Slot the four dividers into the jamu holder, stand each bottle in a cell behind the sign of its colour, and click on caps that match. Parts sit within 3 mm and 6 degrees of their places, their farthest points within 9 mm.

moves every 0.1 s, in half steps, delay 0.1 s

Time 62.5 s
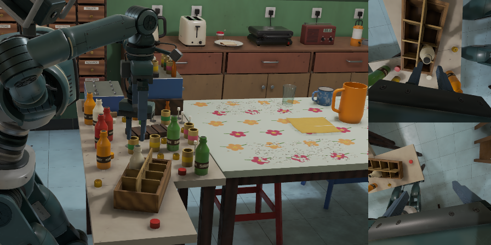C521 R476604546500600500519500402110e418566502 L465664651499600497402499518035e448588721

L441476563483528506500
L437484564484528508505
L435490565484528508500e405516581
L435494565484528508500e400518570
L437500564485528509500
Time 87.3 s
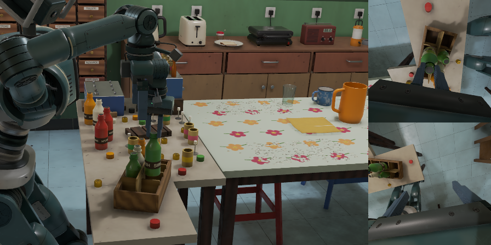C521 R476604546500600500519500402110e418566502 L482655630499600500401499512023e454576696

L500558500
L500554500e508522490
L498548501
L498532501
L500518500
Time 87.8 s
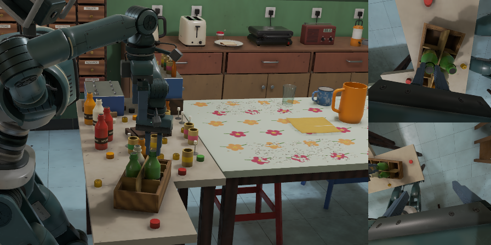C521 R476604546500600500519500402110e418566502 L482670630499600500401499512023e457583693

L500508500
L500504500
L500502500
hold
L500502500500500500512
hold
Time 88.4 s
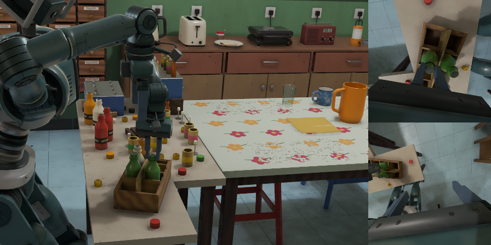C521 R476604546500600500519500402110e418566502 L482673630499600500401499512023e458584693

hold
hold
L500498500
L500488500
L501472502
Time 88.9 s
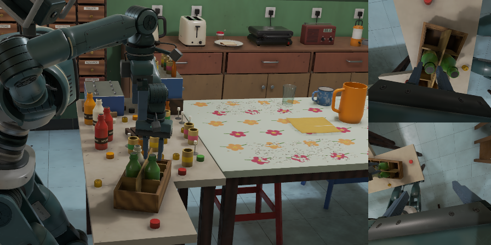C521 R476604546500600500519500402110e418566502 L482673630499600500401499512035e458584693

L497458508
L490452522
L478456548
L468466574
L461476591e457466584
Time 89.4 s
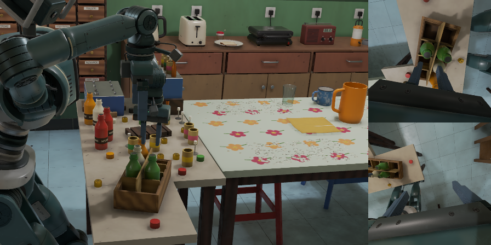C521 R476604546500600500519500402110e418566502 L478662638499600500401499512035e454578700

L456482595500500500505
L454486596
L454492601
L456494600
L456494600e421500583
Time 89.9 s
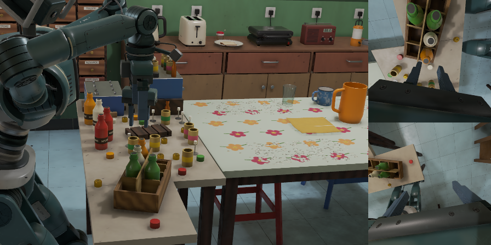C521 R476604546500600500519500402110e418566502 L466658665500600499401500512040e440572724

L455496598e415518583
L453498599e406542588
L455498602e395560584
L457498602e388564572
L456498600e381570557
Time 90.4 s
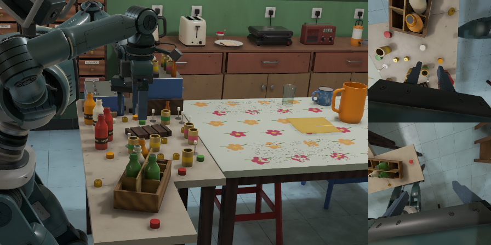C521 R476604546500600500519500402110e418566502 L454657692500600499401500512040e414580749

L454498601503500501500
L452500601
L455502602
L455504602
L455506602
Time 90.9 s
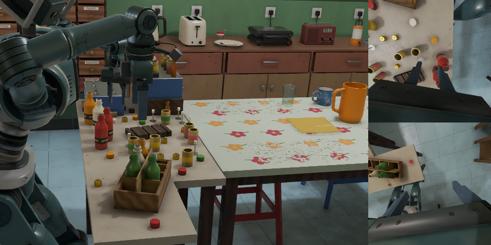C521 R476604546500600500519500402110e418566502 L441657719500600499401500513040e380599759

L456510600
L455516598
L463524586
L471532566
L483532539
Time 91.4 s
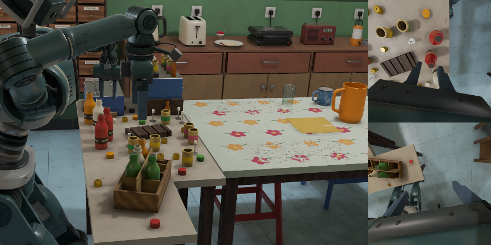C521 R476604546500600500519500402110e418566502 L430661743501600499401501513040e357614754

L494528516
L500518504
hold
hold
hold
L499508498
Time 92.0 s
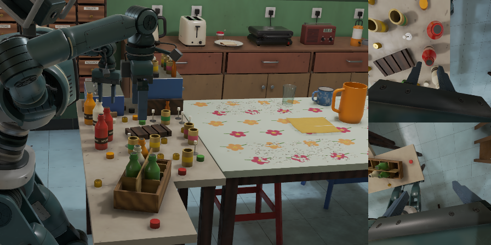C521 R476604546500600500519500402110e418566502 L429667747500600500401500513040e354615752

L501520497
L501528497
L502532499
L500528500
L500522500
